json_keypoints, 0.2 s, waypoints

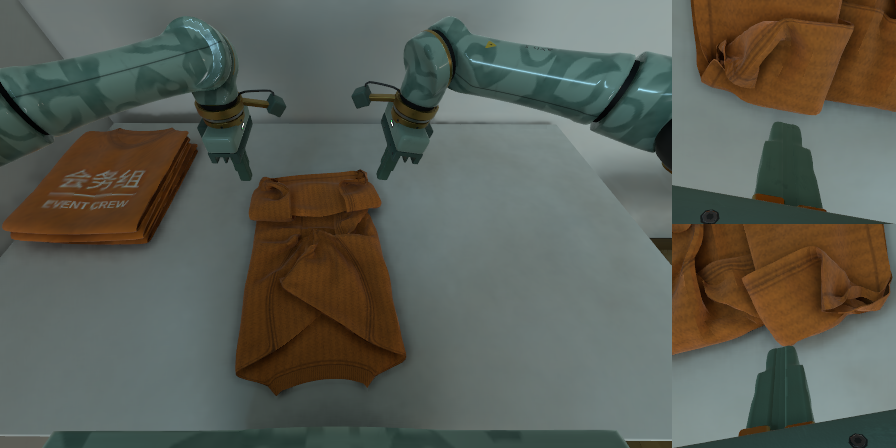R 567 -95 117, -2 20 -98, 100 7 0, 0. L 566 179 116, -1 1 -100, -100 0 1, 0. Base. Head 0 54. Camera 184 0 480, 58 0 -81, 0 -100 0
{"right": {"points": [569.4, -119.4, 234.5, 557.4, -95.8, 117.1, 577.4, -94.5, 117.0]}, "left": {"points": [566.9, 177.8, 236.3, 556.0, 179.2, 116.4, 576.0, 179.2, 116.2]}, "base": [0.0, 0.0, 0.000], "head": [-0.002, 0.951]}

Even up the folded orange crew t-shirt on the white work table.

{"right": {"points": [574.4, -114.4, 229.5, 556.9, -91.2, 112.1, 587.8, -89.1, 112.0]}, "left": {"points": [571.3, 172.7, 231.3, 555.5, 174.3, 111.4, 586.5, 174.2, 111.3]}, "base": [-0.9, 0.0, 0.000], "head": [-0.001, 0.950]}
